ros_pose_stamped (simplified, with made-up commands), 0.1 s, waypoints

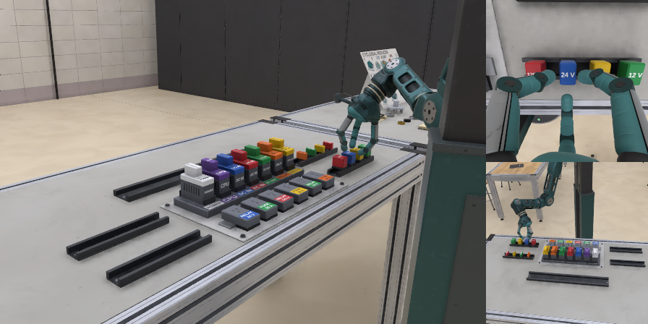R 407 272 873, 8 19 -98, 61 -78 -10, 37, tips 0 -27 153, 23 13 153, -23 13 153. Base. Camera -934 197 1245, 91 28 -31, 30 -95 2
pose: {position: {x: 0.4071, y: 0.2725, z: 0.8729}, orientation: {x: -0.942, y: -0.319, z: -0.071, w: 0.079}}
gripper: {position: 0.0365}
thumb: {thumb_x: 0.0000, thumb_y: -0.0271, thumb_z: 0.1526}
index: {index_x: 0.0227, index_y: 0.0131, index_z: 0.1528}
middle: {middle_x: -0.0228, middle_y: 0.0132, middle_z: 0.1527}
base: {forward: 0.0000, left: 0.0000, turn_left: 0.000}

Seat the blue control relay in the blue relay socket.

pose: {position: {x: 0.4081, y: 0.2723, z: 0.8658}, orientation: {x: -0.942, y: -0.318, z: -0.071, w: 0.079}}
gripper: {position: 0.0366}
thumb: {thumb_x: 0.0000, thumb_y: -0.0268, thumb_z: 0.1530}
index: {index_x: 0.0229, index_y: 0.0135, index_z: 0.1529}
middle: {middle_x: -0.0230, middle_y: 0.0136, middle_z: 0.1528}
